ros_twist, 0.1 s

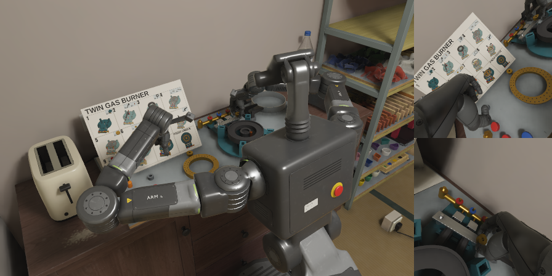R 575 -182 85, 0 0 -100, 100 1 0, 18, tips 15 29 124, 23 61 125, 6 64 125, -10 43 56, -22 41 51. L 421 252 168, 0 0 -100, -97 26 0, 16, tips 17 -25 107, 18 -69 107, 7 -43 74, -10 -40 66, -22 -39 59. Base. Camera -426 557 847, 71 -40 -59, -53 -85 -5

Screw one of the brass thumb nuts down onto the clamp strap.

right_twist: {linear: {x: -0.003, y: -0.007, z: 0.004}, angular: {x: 0.00, y: -0.01, z: -0.35}}
right_gripper: {position: 0.003}
right_thumb: {thumb_x: -0.001, thumb_y: -0.016, thumb_z: 0.011}
right_index: {index_x: 0.000, index_y: 0.000, index_z: 0.000}
right_middle: {middle_x: 0.006, middle_y: 0.010, middle_z: 0.011}
right_ring: {ring_x: 0.000, ring_y: 0.000, ring_z: 0.000}
right_little: {little_x: 0.000, little_y: 0.000, little_z: 0.000}
left_twist: {linear: {x: 0.000, y: 0.000, z: 0.000}, angular: {x: 0.00, y: 0.00, z: 0.00}}
left_gripper: {position: 0.016}
left_thumb: {thumb_x: 0.000, thumb_y: 0.000, thumb_z: 0.000}
left_index: {index_x: 0.000, index_y: 0.000, index_z: 0.000}
left_middle: {middle_x: 0.000, middle_y: 0.000, middle_z: 0.000}
left_ring: {ring_x: 0.000, ring_y: 0.000, ring_z: 0.000}
left_little: {little_x: 0.000, little_y: 0.000, little_z: 0.000}
cmd_vel: {linear: {x: 0.000, y: 0.000}, angular: {z: 0.00}}
